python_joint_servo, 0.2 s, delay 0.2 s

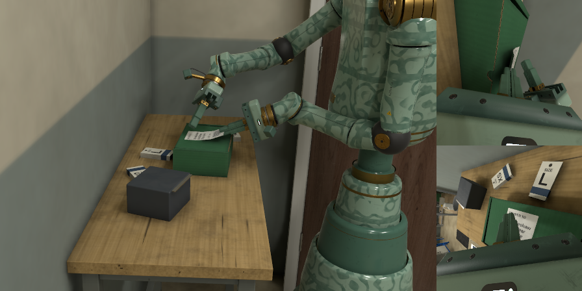R joints 49 20 -64 81 71 -52 -136, 540 14 113, 36 62 -70, 40 -78 -49, 0. L joints -1 -1 -41 100 -41 -55 -19, 451 19 96, 93 -3 -37, 37 -3 93, 0. Torso joints 420. Base. Camera 427 1348 542, 3 -94 -35, -100 -4 3
right.servo_j([0.858, 0.356, -1.113, 1.421, 1.234, -0.908, -2.368])
right.gripper.move(0.000)
left.servo_j([-0.017, -0.020, -0.721, 1.740, -0.712, -0.968, -0.334])
left.gripper.move(0.000)
torso.move(0.420)
base.move(0.000, 0.000, 0.000)

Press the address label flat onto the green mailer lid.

right.servo_j([0.833, 0.333, -1.122, 1.349, 1.228, -0.843, -2.442])
right.gripper.move(0.004)
left.servo_j([-0.020, -0.033, -0.706, 1.746, -0.626, -1.003, -0.392])
